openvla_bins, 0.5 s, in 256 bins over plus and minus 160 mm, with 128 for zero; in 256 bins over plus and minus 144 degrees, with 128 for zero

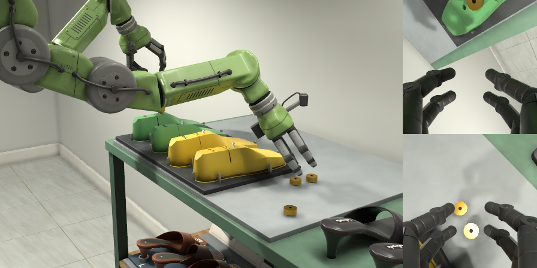R 230 63 1178, 57 79 22, -3 29 -96, 40, tips 18 -28 147, 18 28 147, -18 28 147, -18 -28 146. L -147 -195 1564, 41 70 58, -91 35 21, 39, tips 18 28 146, 18 -27 147, -18 -28 147, -18 28 146. Base. Camera 474, 0 -96 -29

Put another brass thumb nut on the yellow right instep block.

128 149 135 128 128 128 80 128 128 128 128 128 128 128 128 128 128 128 128 128 128 128 128 128 128 80 128 128 128 128 128 128 128 128 128 128 128 128 128 128 128
